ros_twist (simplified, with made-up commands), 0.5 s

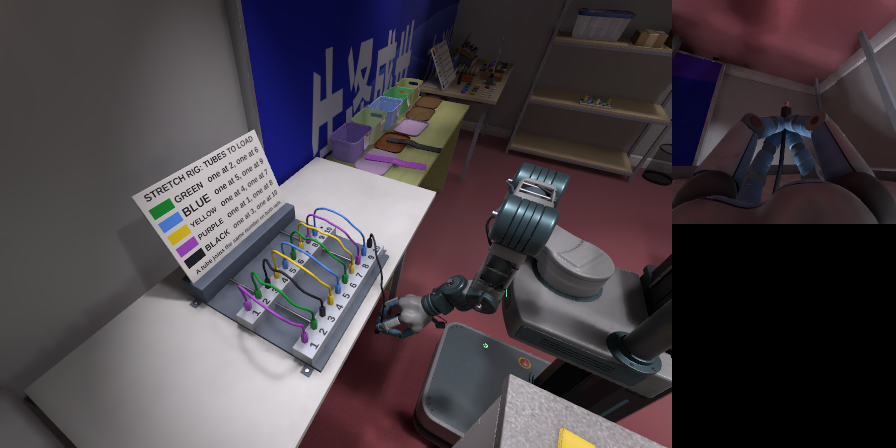R 441 214 666, 62 25 -74, 22 85 47, 5, tips 0 -10 159, 12 0 159, 0 14 160, -15 0 160. Base. Camera 326 731 1515, 37 -66 -66, -87 -49 1

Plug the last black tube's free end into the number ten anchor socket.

twist: {linear: {x: -0.017, y: -0.009, z: 0.021}, angular: {x: 0.00, y: 0.00, z: 0.00}}
gripper: {position: 0.000}
thumb: {thumb_x: 0.000, thumb_y: 0.017, thumb_z: -0.006}
index: {index_x: -0.012, index_y: 0.000, index_z: -0.008}
middle: {middle_x: 0.000, middle_y: -0.016, middle_z: -0.009}
ring: {ring_x: 0.017, ring_y: 0.000, ring_z: -0.008}
cmd_vel: {linear: {x: 0.000, y: 0.000}, angular: {z: 0.000}}
